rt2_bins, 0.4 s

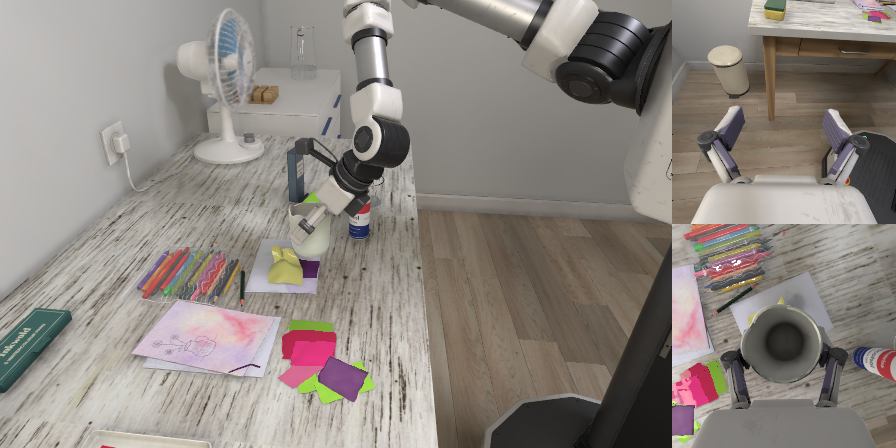R 414 -525 92, 27 -52 -81, -88 -47 1, 70. L 490 340 46, 57 -72 -40, -77 -64 5, 96. Camera 820 61 503, -55 -68 -49, -78 62 1

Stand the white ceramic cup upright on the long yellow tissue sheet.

0 154 116 111 128 130 141 96 128 128 128 128 128 128 0
